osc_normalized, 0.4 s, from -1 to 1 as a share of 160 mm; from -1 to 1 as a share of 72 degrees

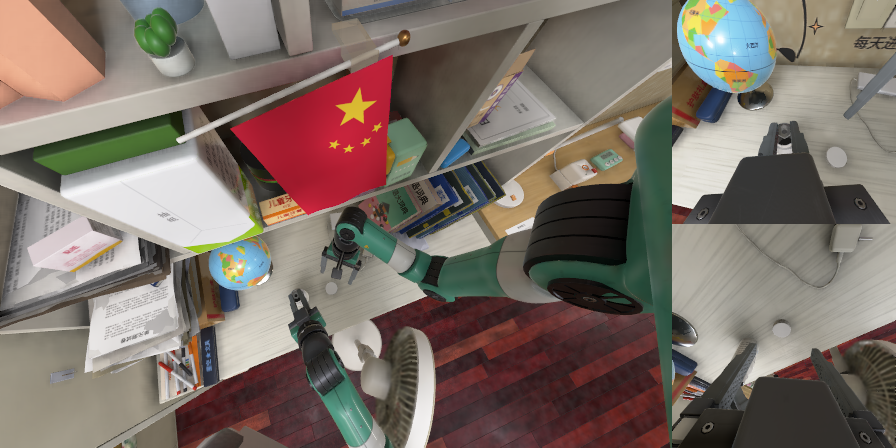R 255 -150 119, 1 36 -93, -100 2 0, 80. L 344 -49 131, 59 -44 -68, -60 -80 -1, 16. Base. Camera 220 -52 818, 13 -34 -93, -93 -36 0

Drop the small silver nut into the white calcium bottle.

[0.000, 0.000, 0.000, 0.000, 0.000, 0.000, -1.00, 0.000, 0.000, 0.000, 0.000, 0.000, 0.000, 0.09, 0.000, 0.000, 0.000]
